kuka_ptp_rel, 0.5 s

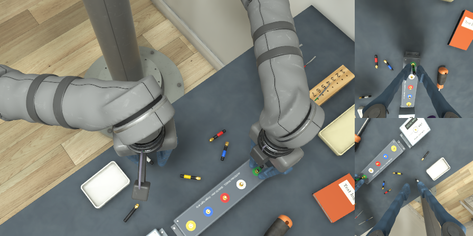R joints 71 20 -60 76 118 -137 119, 620 -129 156, 0 0 -100, -34 -94 0, 22. L joints 75 -2 -60 26 87 -101 151, 733 82 70, 9 -2 -100, 99 9 9, 14. Camera 801 -167 821, -33 18 -93, 48 88 0

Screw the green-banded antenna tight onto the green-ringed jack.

L: PTP_REL {A1 -0.16, A2 0.08, A3 0.62, A4 0.05, A5 -0.20, A6 -0.11, A7 -5.75}
L: GRIP(0.5)
